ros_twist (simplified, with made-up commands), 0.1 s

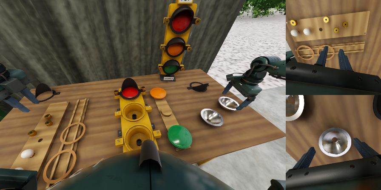R 504 -468 918, 0 0 -100, 100 5 0, 110. L 323 442 1028, 0 -1 -100, 100 -6 0, 30. Base. Head 3 44. Camera 111 5 1307, 72 4 -69, 5 -100 0

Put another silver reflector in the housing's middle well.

right_twist: {linear: {x: 0.000, y: 0.000, z: 0.000}, angular: {x: 0.00, y: 0.00, z: 0.00}}
right_gripper: {position: 0.110}
left_twist: {linear: {x: -0.006, y: 0.008, z: 0.006}, angular: {x: -0.01, y: 0.02, z: 0.06}}
left_gripper: {position: 0.030}
cmd_vel: {linear: {x: 0.000, y: 0.000}, angular: {z: 0.00}}
head: {pan: 0.00, tilt: 0.00}
